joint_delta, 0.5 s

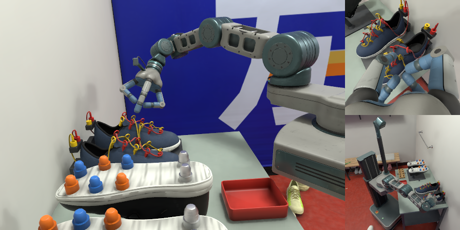R joints 5 -4 70 44 -85 47 106, 637 233 138, -24 68 -69, 77 -30 -56, 26, tips 0 -33 166, 21 0 124, 0 12 128, -20 0 124. Torso joints 569. Base. Camera -122 708 433, 72 -60 -34, -66 -75 -7

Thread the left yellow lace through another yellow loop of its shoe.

R496506503493494501505537t500448495i500500500m500488494r500500500 B500500500
